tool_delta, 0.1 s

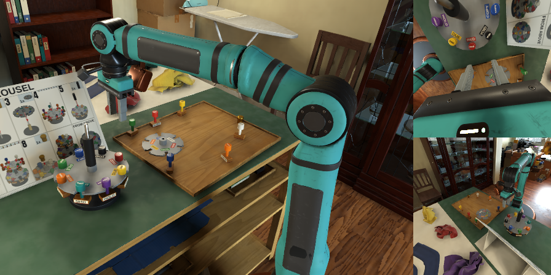R -225 477 867, 0 100 0, -71 0 71, 42. Camera 1523, 4 53 85, 100 -7 0

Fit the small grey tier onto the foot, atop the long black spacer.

R470507514500500553500
